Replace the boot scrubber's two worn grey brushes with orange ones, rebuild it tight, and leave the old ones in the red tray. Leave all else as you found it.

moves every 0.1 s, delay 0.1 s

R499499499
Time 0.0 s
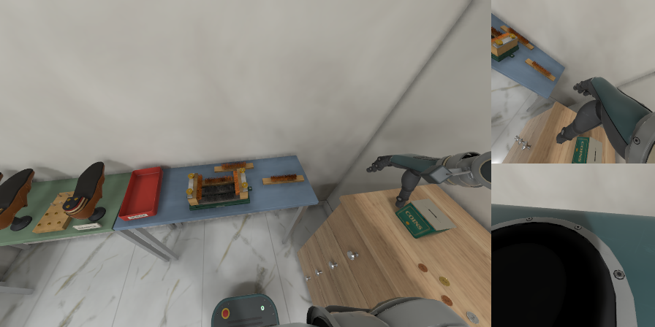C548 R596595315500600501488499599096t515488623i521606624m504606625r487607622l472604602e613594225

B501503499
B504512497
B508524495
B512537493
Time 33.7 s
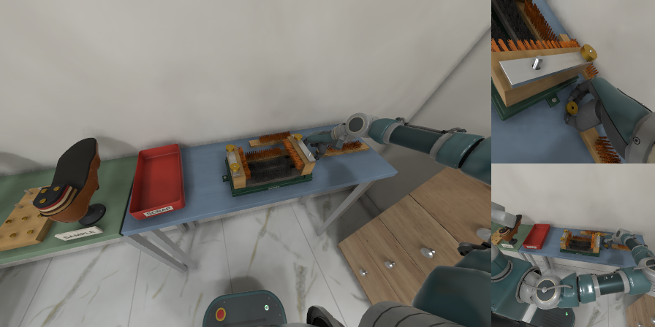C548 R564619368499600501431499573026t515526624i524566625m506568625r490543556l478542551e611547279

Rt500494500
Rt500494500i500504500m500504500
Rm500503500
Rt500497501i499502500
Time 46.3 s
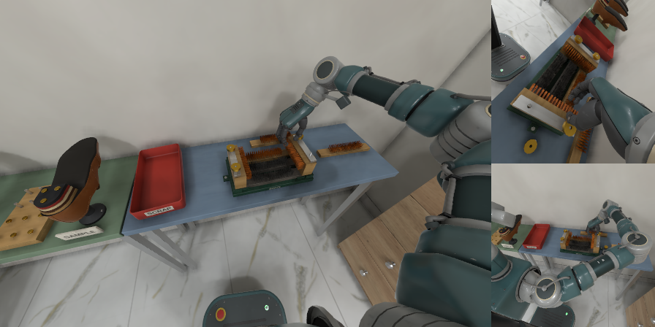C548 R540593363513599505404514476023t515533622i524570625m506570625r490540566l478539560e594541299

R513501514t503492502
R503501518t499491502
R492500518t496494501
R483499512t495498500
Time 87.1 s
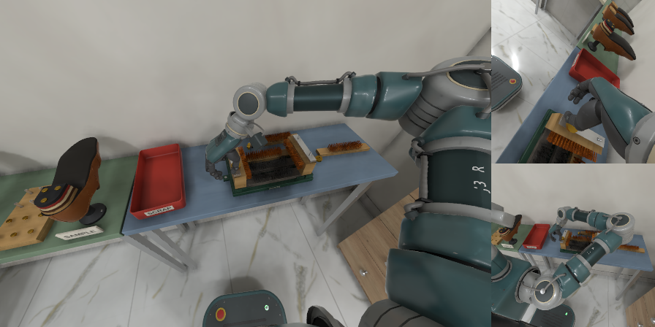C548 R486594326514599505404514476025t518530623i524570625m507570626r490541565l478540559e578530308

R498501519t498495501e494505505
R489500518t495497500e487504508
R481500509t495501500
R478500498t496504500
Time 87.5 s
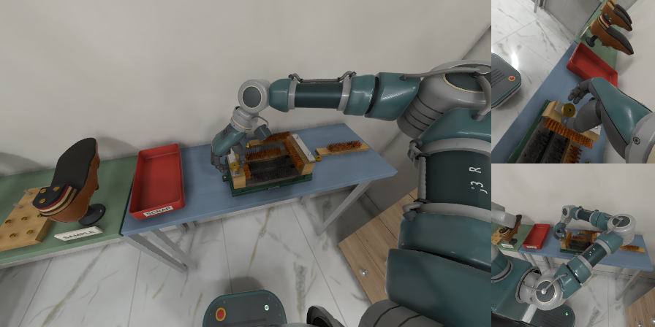C548 R486594333514599504404514477036t518519625i524570625m507570626r490541565l478540559e576531308

R482499487t499505500
R489499480t502506500
R500500477t504503500
R509500479t506499500e513496493
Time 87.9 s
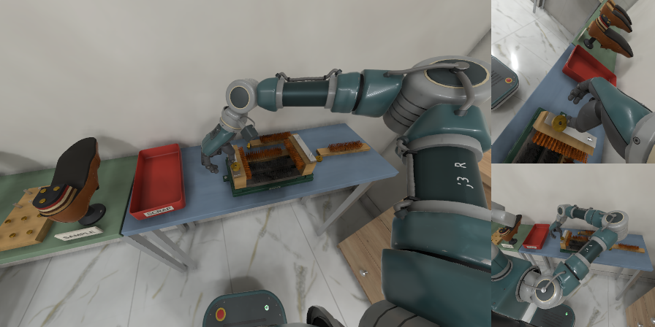C548 R480594330514599504404514476030t510526624i524570625m507570626r490541565l478540559e572530310

R517500488t505496500e517498491
R520500498500500501500t503493501e520504491
R520499510498500507500t500493501e525515491
R517498518496500513500t498494501
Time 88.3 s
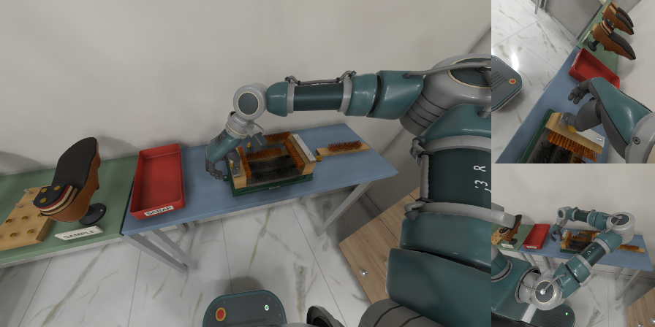C548 R485594326513599505404514476029t518527624i524570625m507570626r490541565l478540559e578530307

R512499515497500511500
R505500505499500505500t498500500r500499501
R499499499t498501500
Rt499502500l500500501
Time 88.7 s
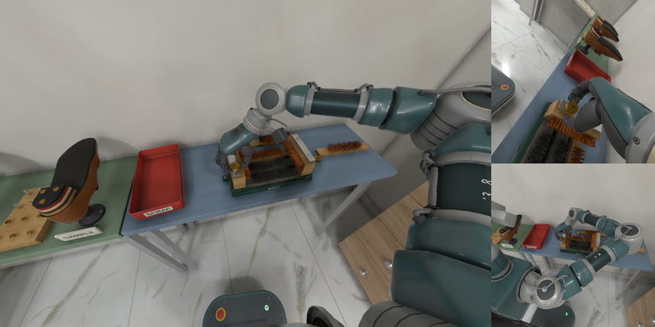C548 R490594331500600501403500476034t516521625i524570625m507570626r490541565l478540559e585537304

Rt499503500i500498500m500498500r500500501
Rt500506500i500495500m500494500
R499498499t500506500
Rt500502500i500498500m500498500
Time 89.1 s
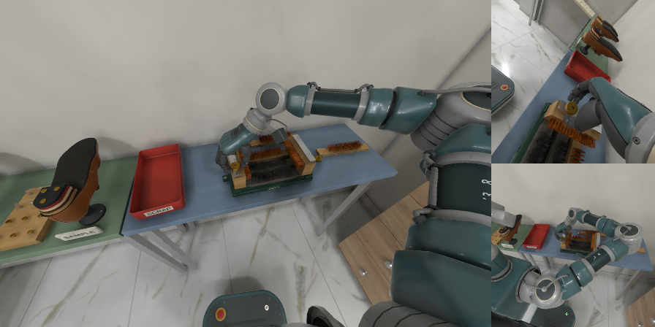C548 R490594331500600501403500476028t515525625i524568625m507568626r490540566l478540560e586537304

R498498498500499500500t500507498i499497499m499496498r500500499l501500499
R499498498t501516495i499494498m499492496r500500497l501500498
Rt501521493i499492497m499491496l501500497
R499498499t501515496i499495499m500493498r500500497
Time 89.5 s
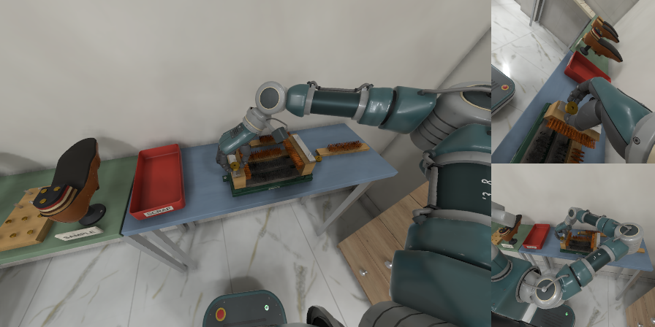C548 R490593331500600501403500475022t515528624i524565625m506565625r490540565l479540559e585537305

R498498499r500500497l500500498
R498497499500498500500r500500497l500500498
R499497499500497500500t501515496i499494498m500492497r500500497l500500498
R499497499500489500500t501517495i499493498r500500497l500501498
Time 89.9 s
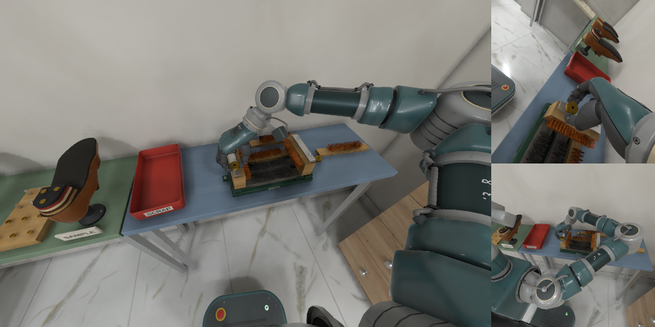C548 R490592331500600501403500474022t516528624i523564625m506565625r490540561l479540556e585537305

R499498499500479500500l500501498
R499500499500469500500t500514496i499495499m500493497r500501498l500501498e480510514
R499500499501462500500t500516495i499494498m500492496l500501498
R498500499501457500500t501518494i499493498m500491496r500501498e467508518
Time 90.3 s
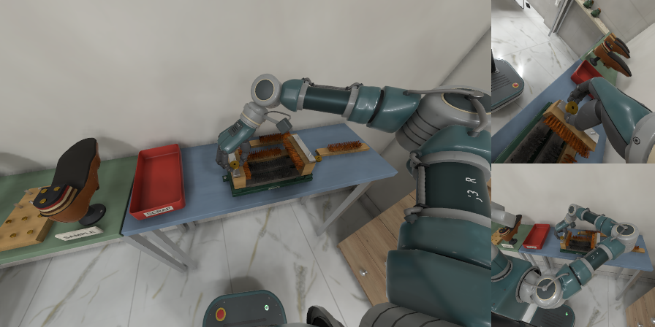C548 R490592331499600501414500450021t515529624i523564625m506566625r490540558l479541553e581540308

R498500499500456499500t501520493i499492497m499490496r499501499l500501499
R498500499500456499500r499501499e461503516
R498500499500456500500r499501499l500500499
R498499499500456500500r500502499e462499511
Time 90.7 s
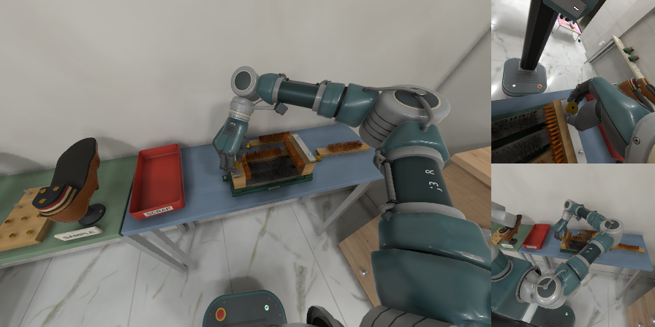C548 R490592331499600501458501409021t516529624i523564624m506565625r490541557l478542551e567542315

R498499499500457499500
R498497499500470499500
R498494498
R499491498
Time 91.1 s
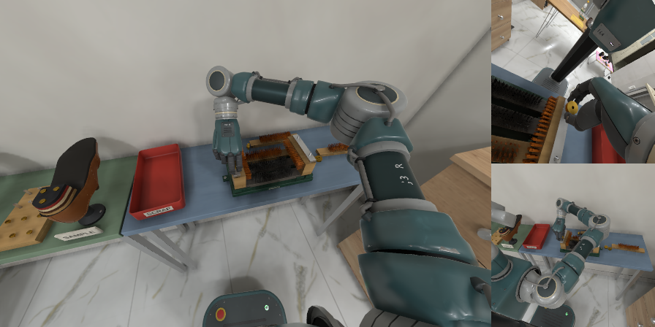C548 R490592331499600500513500401021t516529624i524565624m506565625r490543556l478542551e554542318

R499490498t499517495i499492498
R499494499t499512497i499495499m501493498
Rt500513496i499494499m501492497
R500499499t501517495i499494498
